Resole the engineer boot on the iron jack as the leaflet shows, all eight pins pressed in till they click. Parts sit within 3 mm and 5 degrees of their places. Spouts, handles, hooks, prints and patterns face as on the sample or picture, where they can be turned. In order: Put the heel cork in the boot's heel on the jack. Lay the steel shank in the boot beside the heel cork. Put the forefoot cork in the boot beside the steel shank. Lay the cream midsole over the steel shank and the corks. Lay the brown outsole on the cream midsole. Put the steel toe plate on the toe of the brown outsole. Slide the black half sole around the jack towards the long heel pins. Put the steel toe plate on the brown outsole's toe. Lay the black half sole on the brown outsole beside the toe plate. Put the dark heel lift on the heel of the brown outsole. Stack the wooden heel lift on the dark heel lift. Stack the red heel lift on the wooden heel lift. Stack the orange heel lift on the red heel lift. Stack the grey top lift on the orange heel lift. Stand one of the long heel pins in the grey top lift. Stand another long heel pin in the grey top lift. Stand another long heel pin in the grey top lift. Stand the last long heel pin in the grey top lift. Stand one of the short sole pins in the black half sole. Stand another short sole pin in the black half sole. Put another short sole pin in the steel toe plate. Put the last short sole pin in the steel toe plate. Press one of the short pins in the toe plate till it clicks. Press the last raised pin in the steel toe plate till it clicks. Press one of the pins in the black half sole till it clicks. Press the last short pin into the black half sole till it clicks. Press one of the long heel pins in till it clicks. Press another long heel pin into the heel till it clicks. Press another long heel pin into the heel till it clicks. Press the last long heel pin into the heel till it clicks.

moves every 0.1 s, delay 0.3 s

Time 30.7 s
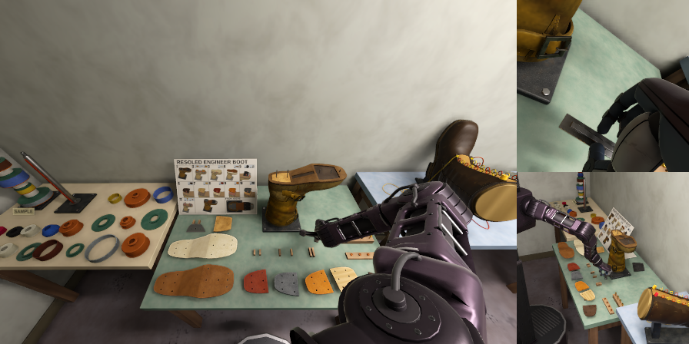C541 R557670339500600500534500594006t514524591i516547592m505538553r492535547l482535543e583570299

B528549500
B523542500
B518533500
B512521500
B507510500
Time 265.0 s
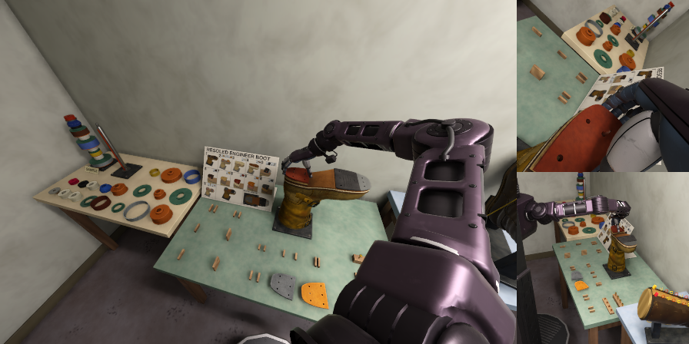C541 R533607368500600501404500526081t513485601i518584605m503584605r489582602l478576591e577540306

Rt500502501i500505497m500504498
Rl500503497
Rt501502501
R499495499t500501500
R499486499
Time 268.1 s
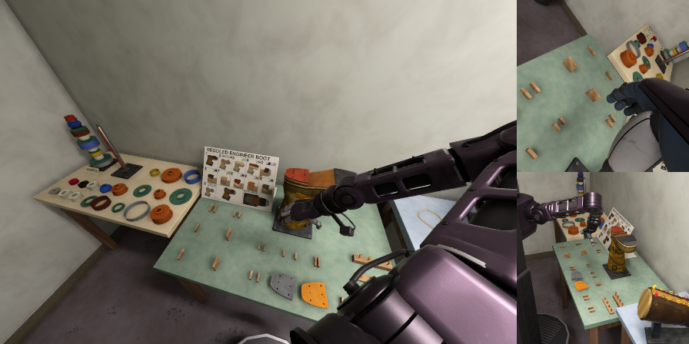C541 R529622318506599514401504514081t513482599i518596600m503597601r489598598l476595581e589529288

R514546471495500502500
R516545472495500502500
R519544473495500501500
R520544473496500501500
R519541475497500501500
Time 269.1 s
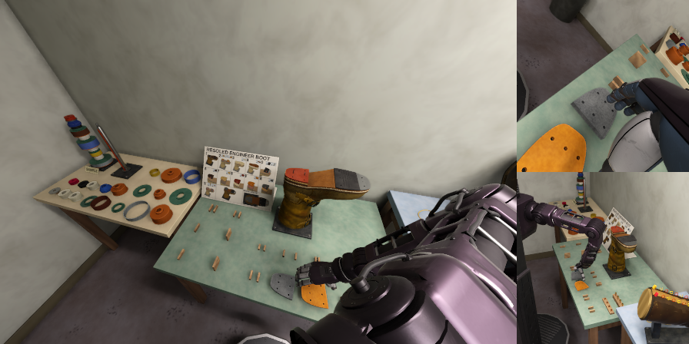C541 R544666290499600500401499512081t513482599i518596600m503597601r489598598l476595581e594562287

hold
hold
R499510500
R499520501
R499521500
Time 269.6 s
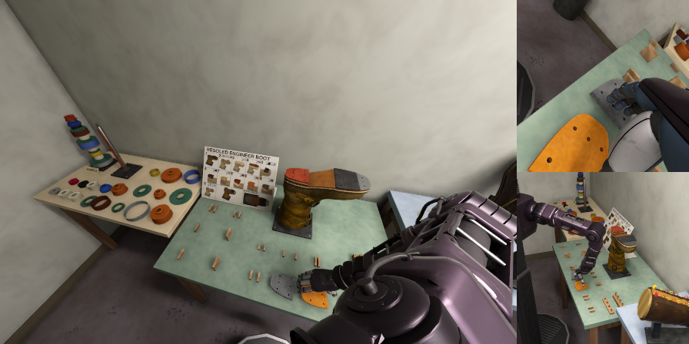C541 R545673289500600500401500512081t513482599i518596600m503597601r489598598l476595581e592568289

R499516500
R499508499
R499502499
hold
hold
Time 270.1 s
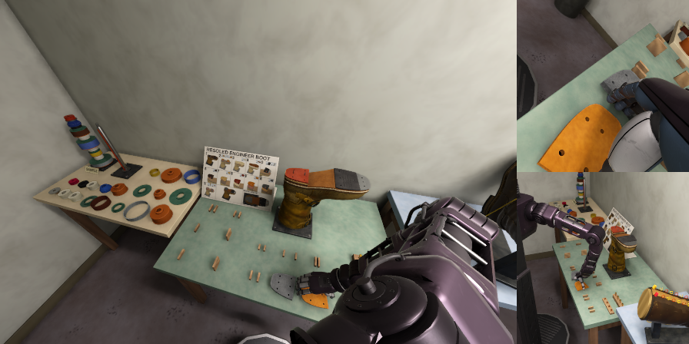C541 R545681289500600500401500512081t513482599i518596600m503597601r489598598l476595581e589574291

hold
Rt500504503i500494504m500493504r500492504l500491506
Rt499511505i500488505m500487504r500486504l500486509
Ri500487504m500487503r500486503
Rt500512503i500488502m500488501r500489501
Rt500499500i500497501m500499500
Rt500506502i500496502r501500500
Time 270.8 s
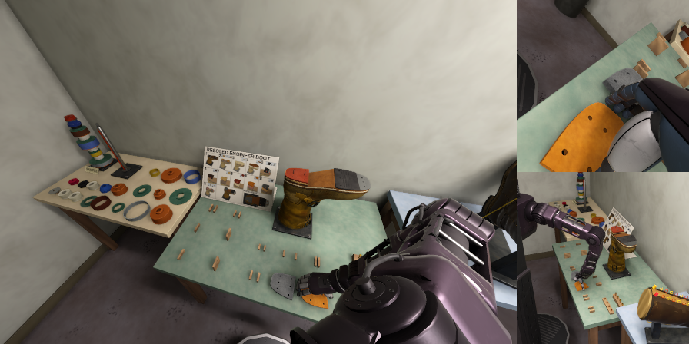C541 R545682289500600500401500512081t513486601i518591603m503591604r489591602l476588586e589575291

Rt500514503i500494502m500499501r501500500
Rt500518504i500492502m500496501
Rt500516503r500499500
Rt500518504i499488501m500492500l500496501
Rr500498500
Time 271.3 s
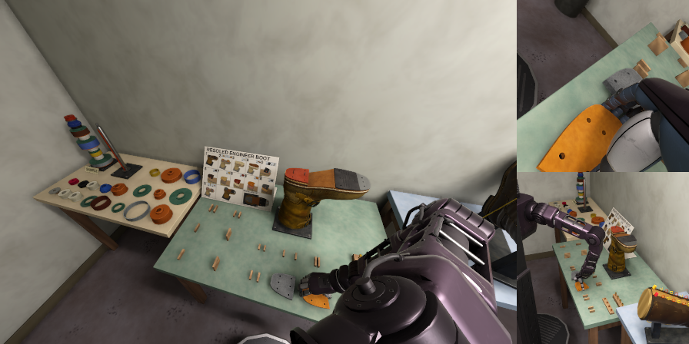C541 R545681289500600500401500512081t513489603i518585605m503586605r490583602l476581589e589575291

hold
hold
hold
R499499500
R499497500
R499492500
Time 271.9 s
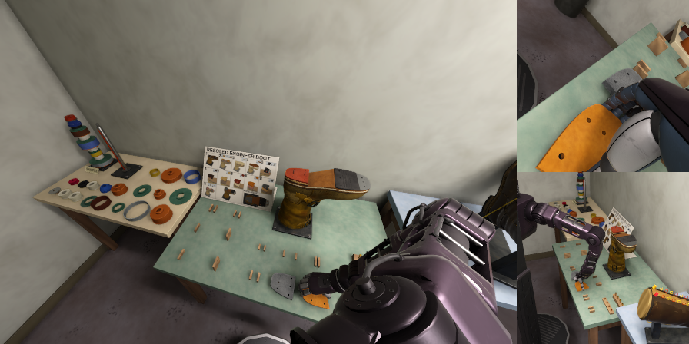C541 R545681289500600500401500512081t513489603i518583605m503584605r489583602l476577590e589575291

R499486499
R499473501
R498462503
R495456509
R493455514
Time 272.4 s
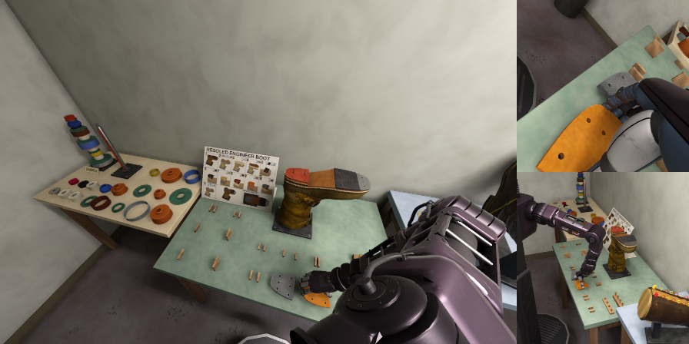C541 R545677289500600500401500512081t513489603i518583605m503584605r489583602l476577590e590572290

R493456519499501499500
R494459521
R493459523499502499500
R491456527t499518504i500490501m501494500r500498501
R490454530500502500500
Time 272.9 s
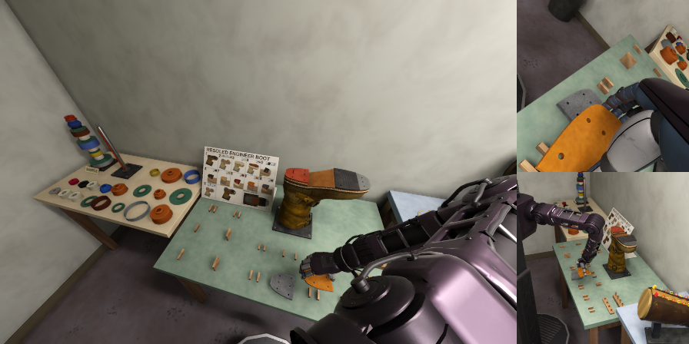C541 R544655296501600499401501512081t513489603i518583605m503584605r489583602l476577590e595554286

R490453531500502500500
R490454530500503500500t499519504r500499500
R492455530500503500500e478460502
R493455531500503500500e477463500
R494455533500503500500e476466499
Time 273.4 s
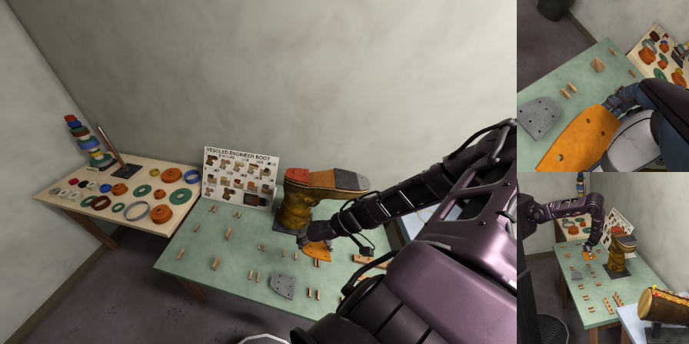C541 R540631310502600499401502516081t512490603i518583605m504584605r489582603l476577590e587531291

R493457534500503500500t501517503i499489501
R494459536501503501500t501508500i500495500m500496500r500499500l500504499
R495464539501503501500t501491498i500506500m500501500r500498500
R496478528t500490499i500505500m500501500
R498492511t500491498i500507499m500502500
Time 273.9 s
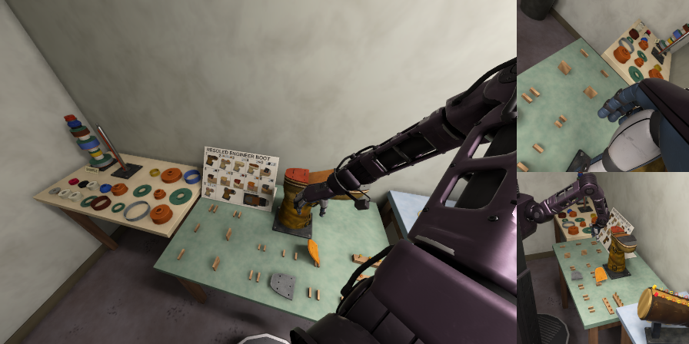C541 R537609328503600498402503521055t512507607i517573606m504578605r489582603l476577590e575511291

R499499501
hold
R499499499
hold
hold
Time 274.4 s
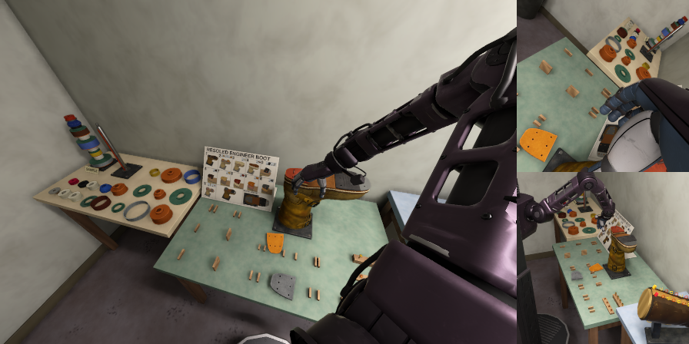C541 R536601337502600499403502523067t512499605i518579605m504579605r489580603l476581589e568507293

B501503499
B505509496
B510519491
B514528487
B518537483
